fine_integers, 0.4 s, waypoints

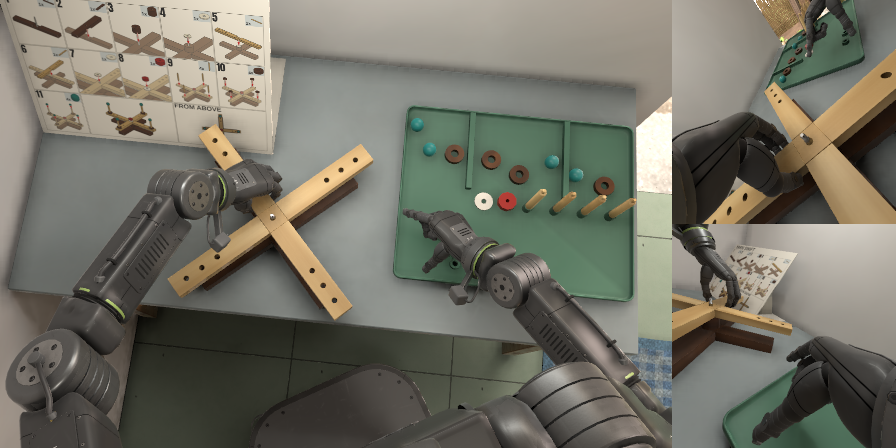R 358 -256 61, 22 44 -87, 97 -8 21, 61, tips 12 -11 103, 13 89 104, 5 37 64, -9 34 58, -18 32 54. L 520 -45 74, -3 -1 -100, -19 98 -1, 30, tips 13 -17 105, 17 -60 105, 3 -60 105, -10 -60 102, -23 -54 92. Base. Camera 187 -37 1130, 23 -10 -97, -40 -92 0
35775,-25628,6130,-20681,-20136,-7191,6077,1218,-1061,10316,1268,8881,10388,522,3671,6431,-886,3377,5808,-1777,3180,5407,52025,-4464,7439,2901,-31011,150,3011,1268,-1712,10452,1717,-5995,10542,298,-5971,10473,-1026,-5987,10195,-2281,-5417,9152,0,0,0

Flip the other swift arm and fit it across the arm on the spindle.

35773,-25623,6131,-20680,-20135,-7183,4369,1281,162,9920,1270,7593,9845,523,3674,6231,-886,3379,5528,-1769,3311,5054,52029,-4453,7459,2899,-31002,156,3113,1294,-1601,10452,1728,-6117,10549,314,-6076,10470,-1029,-6093,10201,-2271,-5498,9152,5,-8,5
